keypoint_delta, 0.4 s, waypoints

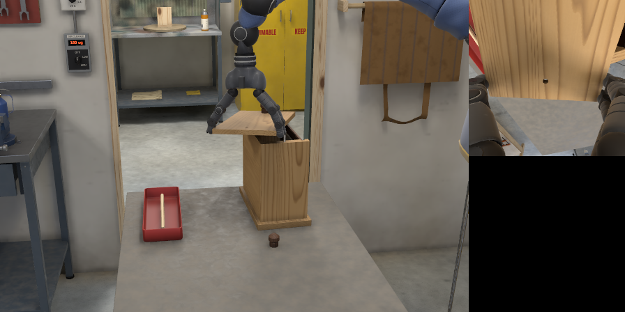R 30 504 1597, 2 99 -11, 97 -5 -25, 152, tips 0 -103 169, 15 97 173, -15 97 173. Base. Camera 797, 0 34 94, 100 1 0

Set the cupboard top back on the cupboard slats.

R569497493494495453505505545t500520508i500482506m500481507 B500500500
